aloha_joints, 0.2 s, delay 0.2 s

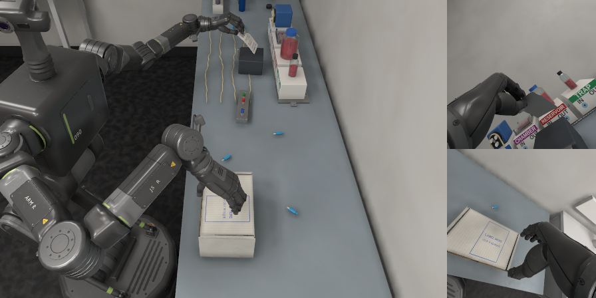R joints 90 36 -71 101 68 -90 55, 511 -115 242, -16 1 -99, 98 11 -16, 80, tips 15 -1 125, 21 94 126, 4 94 126, -13 95 122, -28 96 106. L joints -3 55 57 49 -55 56 88, 358 799 195, 84 18 -52, -53 2 -85, 0, tips 15 -43 124, 21 -53 125, 4 -55 125, -12 -49 120, -28 -50 110. Torso joints 287. Base. Camera 671 -670 1018, -18 67 -72, 97 26 0
[-0.061, 0.968, 0.987, 0.864, -0.954, 0.982, 1.529, 0.00, 0.015, -0.043, 0.124, 0.021, -0.053, 0.125, 0.004, -0.055, 0.125, -0.012, -0.049, 0.120, -0.028, -0.050, 0.110, 1.570, 0.621, -1.245, 1.755, 1.190, -1.578, 0.966, 0.83, 0.015, -0.001, 0.125, 0.021, 0.094, 0.126, 0.004, 0.094, 0.126, -0.013, 0.095, 0.122, -0.028, 0.096, 0.106, 0.287, 0.000, 0.000, 0.000]

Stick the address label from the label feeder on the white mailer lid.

[0.131, 1.265, 0.469, 0.844, -0.969, 1.241, 1.604, 0.00, 0.016, -0.058, 0.118, 0.020, -0.043, 0.122, 0.004, -0.051, 0.123, -0.012, -0.049, 0.121, -0.028, -0.050, 0.110, 1.569, 0.622, -1.245, 1.756, 1.190, -1.577, 0.966, 0.83, 0.016, -0.001, 0.125, 0.021, 0.095, 0.125, 0.004, 0.094, 0.126, -0.012, 0.095, 0.122, -0.028, 0.096, 0.106, 0.287, 0.000, 0.000, 0.000]
